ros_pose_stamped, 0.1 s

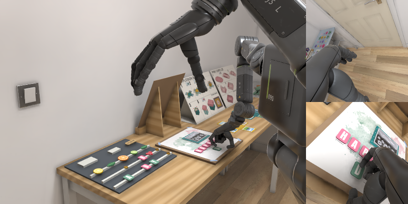R 82 -459 27, -7 6 -100, 77 -63 -9, 31, tips 16 15 107, 15 80 109, 6 43 74, -10 40 65, -21 39 60. L 417 283 495, 0 0 -100, -100 0 0, 96, tips 15 12 123, 21 -106 124, 4 -106 125, -13 -107 122, -28 -104 102. Base. Camera 473 798 609, -4 -96 -27, -100 4 0
right_pose: {position: {x: 0.0823, y: -0.4591, z: 0.0266}, orientation: {x: -0.902, y: -0.430, z: 0.019, w: 0.044}}
right_gripper: {position: 0.0311}
right_thumb: {thumb_x: 0.0161, thumb_y: 0.0153, thumb_z: 0.1071}
right_index: {index_x: 0.0155, index_y: 0.0797, index_z: 0.1088}
right_middle: {middle_x: 0.0062, middle_y: 0.0432, middle_z: 0.0737}
right_ring: {ring_x: -0.0099, ring_y: 0.0399, ring_z: 0.0653}
right_little: {little_x: -0.0212, little_y: 0.0386, little_z: 0.0595}
left_pose: {position: {x: 0.4168, y: 0.2833, z: 0.4951}, orientation: {x: -0.707, y: 0.707, z: 0.000, w: 0.001}}
left_gripper: {position: 0.0960}
left_thumb: {thumb_x: 0.0150, thumb_y: 0.0120, thumb_z: 0.1231}
left_index: {index_x: 0.0211, index_y: -0.1057, index_z: 0.1242}
left_middle: {middle_x: 0.0040, middle_y: -0.1062, middle_z: 0.1253}
left_ring: {ring_x: -0.0125, ring_y: -0.1069, ring_z: 0.1215}
left_little: {little_x: -0.0281, little_y: -0.1044, little_z: 0.1022}
base: {forward: 0.0000, left: 0.0000, turn_left: 0.000}

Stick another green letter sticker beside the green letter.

right_pose: {position: {x: 0.1194, y: -0.4393, z: 0.0419}, orientation: {x: -0.902, y: -0.431, z: 0.016, w: 0.039}}
right_gripper: {position: 0.0308}
right_thumb: {thumb_x: 0.0161, thumb_y: 0.0148, thumb_z: 0.1070}
right_index: {index_x: 0.0156, index_y: 0.0784, index_z: 0.1075}
right_middle: {middle_x: 0.0062, middle_y: 0.0432, middle_z: 0.0738}
right_ring: {ring_x: -0.0100, ring_y: 0.0399, ring_z: 0.0661}
right_little: {little_x: -0.0209, little_y: 0.0386, little_z: 0.0596}
left_pose: {position: {x: 0.4169, y: 0.2835, z: 0.4951}, orientation: {x: -0.707, y: 0.707, z: -0.001, w: 0.000}}
base: {forward: 0.0001, left: 0.0000, turn_left: 0.000}
